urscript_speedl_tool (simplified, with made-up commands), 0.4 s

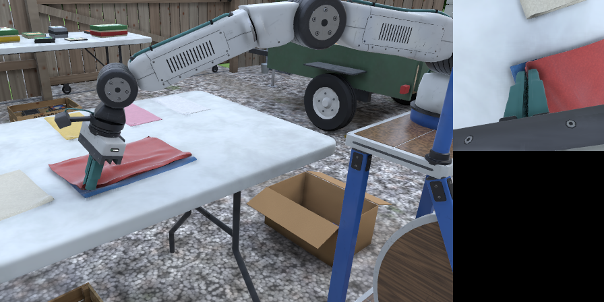R -287 394 728, -33 94 -9, -64 -15 75, 3. Camera 1159, 1 40 92, 100 -2 0

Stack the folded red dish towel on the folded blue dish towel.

speedl(in_tool([0.000, 0.000, 0.001, 0.00, 0.00, 0.00]), a=5)
rq_move(218)
